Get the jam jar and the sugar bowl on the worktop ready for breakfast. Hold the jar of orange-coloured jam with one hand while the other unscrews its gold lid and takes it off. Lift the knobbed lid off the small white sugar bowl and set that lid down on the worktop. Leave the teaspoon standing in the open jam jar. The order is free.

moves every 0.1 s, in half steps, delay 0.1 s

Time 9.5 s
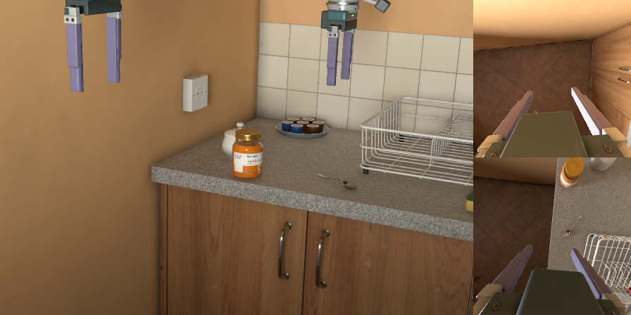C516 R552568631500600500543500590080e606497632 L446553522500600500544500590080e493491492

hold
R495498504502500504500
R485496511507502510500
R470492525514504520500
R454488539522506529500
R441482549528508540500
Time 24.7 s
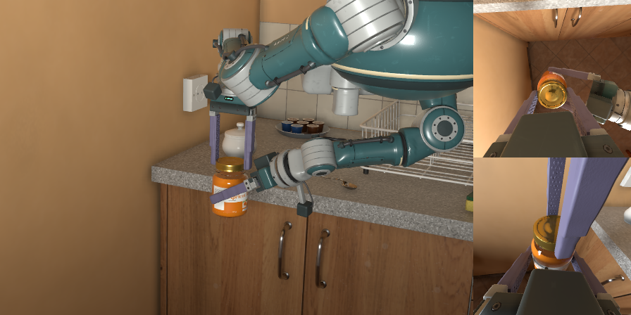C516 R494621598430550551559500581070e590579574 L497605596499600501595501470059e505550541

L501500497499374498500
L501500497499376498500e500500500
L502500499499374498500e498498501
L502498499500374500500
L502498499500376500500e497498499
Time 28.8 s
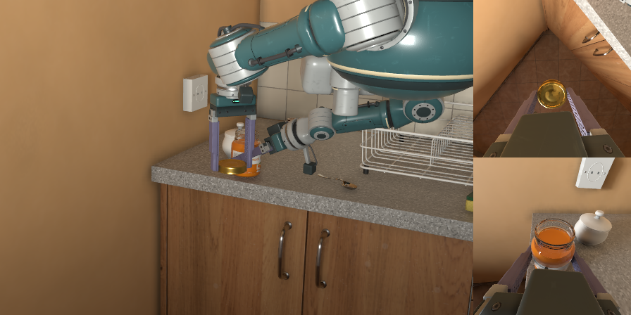C516 R503623669429550550558500582070e594574621 L497607596500600500594499535059e500543540

L498502501500506500500
hold
hold
hold
hold
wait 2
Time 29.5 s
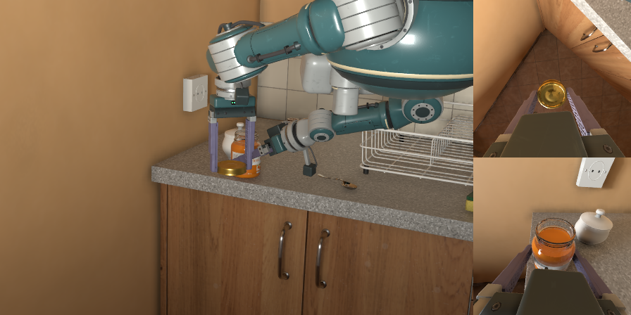C516 R503623669429550550558500582080e594574620 L497607596501600500595499530059e499542541

hold
hold
R502500499
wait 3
R510498493
R521492484
R538476469
R548460456499496498500
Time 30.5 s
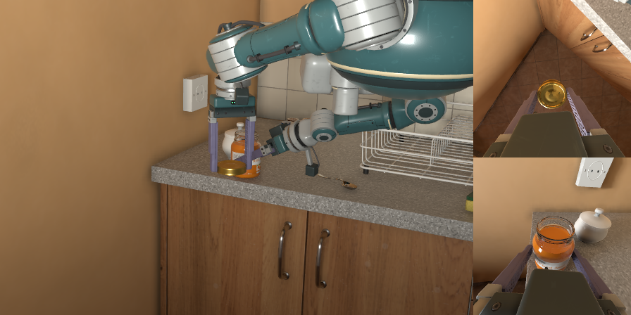C516 R505623668429550550558500582080e596574620 L497607596501600500595499530059e499542541

R545450435498484496500
R532450412498472492494e571448533
R515460385497456488500
R503472364496444486500
R496480354497436488500
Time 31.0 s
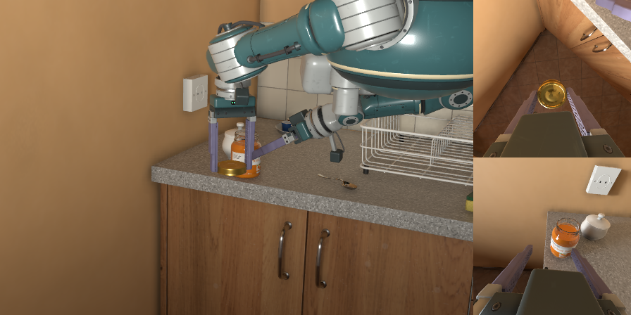C516 R514613651424554538544499590080e612565624 L497607596501600500595499530059e499542540

R493482349496434491500
R494480350497432495500
R494480355496434497500
R490482370497440499500
R485484392498452501500
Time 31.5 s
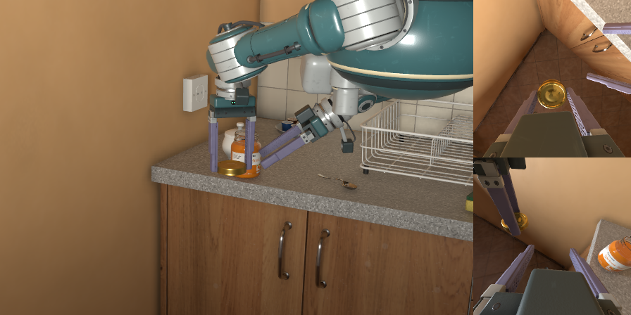C516 R513608616420560495493499600074e611554635 L497607596500600500595500531059e499542541

R481490427499468503500
R482494457498482501500
R487498482
hold
hold
